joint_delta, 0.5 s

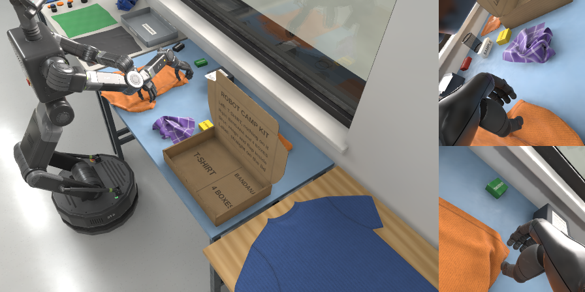R joints 61 4 -55 44 26 -57 37, 675 -74 48, -1 0 -100, 100 0 -1, 32, tips 15 23 124, 21 70 125, 4 71 125, -12 71 122, -27 73 109. L joints 46 4 -68 92 32 -70 21, 402 -149 65, 0 0 -100, -59 80 0, 34, tips 15 -22 124, 21 -72 125, 4 -71 125, -12 -72 122, -27 -74 109. Torso joints 341. Base. Camera -168 -1655 1385, 39 56 -74, 82 -57 1

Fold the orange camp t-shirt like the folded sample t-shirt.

R492480496452487542500499t500500500i500501500m500500500r500500500l500500500 L473497485448479560482501t500500500i500500500m500500500r500499500l500499500 B500500500
